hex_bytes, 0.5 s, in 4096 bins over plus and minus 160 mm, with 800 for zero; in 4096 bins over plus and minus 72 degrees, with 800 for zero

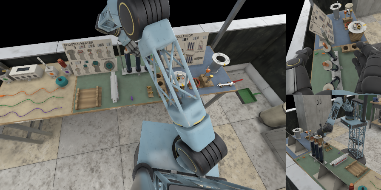R -19 582 739, 77 62 17, 3 23 -97, 134, tips 0 -80 176, 30 77 178, 0 77 178, -30 77 178. Camera 1688, 0 88 47, 100 0 0

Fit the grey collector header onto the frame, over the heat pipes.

3B9C856006AD634B2350E80087680B800729806800729806800728806
